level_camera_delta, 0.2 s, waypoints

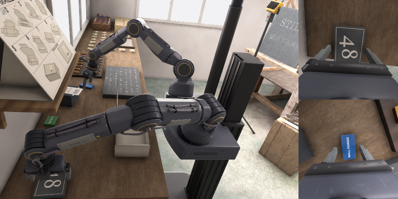R -324 704 1284, -26 96 8, 28 0 96, 71. L -271 683 524, -4 96 27, 99 0 16, 110. Base. Camera 1584, 6 52 85, 99 -12 0

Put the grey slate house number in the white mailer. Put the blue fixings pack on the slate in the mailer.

R498513501500500501500 L500514501500500500500 B500500500
